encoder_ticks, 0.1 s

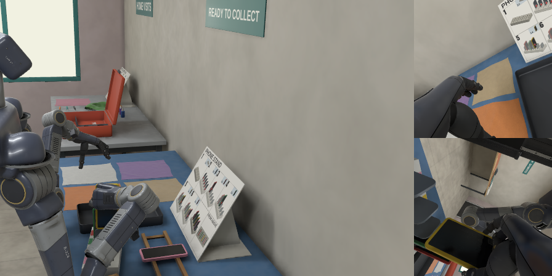R joints 43 26 -57 110 98 -93 -134, 332 25 217, 32 88 -36, -94 35 0, 45, tips 17 7 125, 16 88 125, 6 45 62, -10 43 56, -22 42 51. L joints 38 30 18 116 24 -108 -31, 399 450 202, 17 3 -99, -97 -17 -17, 96, tips 15 12 123, 21 -106 124, 4 -106 125, -13 -107 122, -28 -104 102. Torso joints 583. Base. Camera -23 -1289 820, 45 85 -28, 89 -46 4
2533,2339,1404,3305,3161,989,524,45,17,7,125,16,88,125,6,45,62,-10,43,56,-22,42,51,2483,2388,2251,3365,2326,824,1693,96,15,12,123,21,-106,124,4,-106,125,-13,-107,122,-28,-104,102,583,0,0,2048

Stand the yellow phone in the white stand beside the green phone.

2533,2308,1387,3325,3130,998,524,29,18,45,117,19,50,118,6,45,62,-10,44,55,-22,42,51,2483,2388,2251,3365,2326,824,1693,96,15,12,123,21,-106,124,4,-106,125,-13,-107,122,-28,-104,102,583,0,0,2048
